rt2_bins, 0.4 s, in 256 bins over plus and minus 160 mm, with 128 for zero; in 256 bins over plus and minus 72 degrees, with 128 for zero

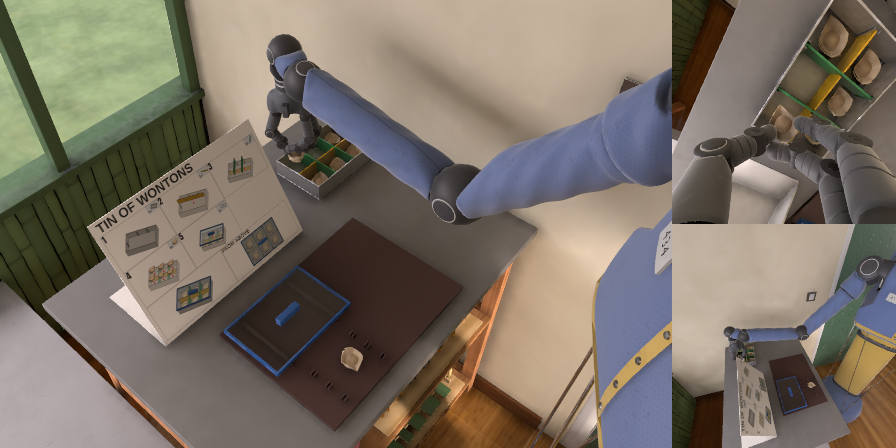R 772 -709 94, -7 8 -99, -100 -3 6, 4, tips 0 -21 176, 15 22 179, -15 -10 160. Base. Camera 417 464 1171, 14 -65 -74, -98 -21 0

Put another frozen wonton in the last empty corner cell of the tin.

0 129 130 102 129 127 122 255 128 128 128 128 128 128 128 128 128 128 128 128
